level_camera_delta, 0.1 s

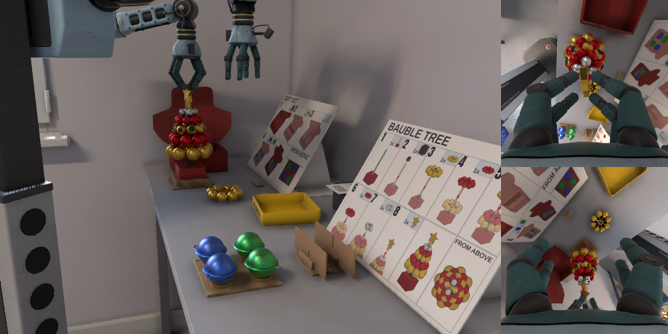R -21 56 1282, 0 100 0, -43 0 -90, 100, tips 19 -58 131, 19 58 131, -19 58 131, -19 -58 131. L -194 92 1368, 0 100 0, 88 1 47, 16, tips 19 16 131, 19 -16 131, -19 -17 131, -19 15 130. Base. Camera 1168, 0 25 97, 100 0 0

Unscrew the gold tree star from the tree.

R500500500500500500501t500500501i500500500m500500500r500500500 L500496500500569500504t500502500i500497500m500498500r500502501 B500500500
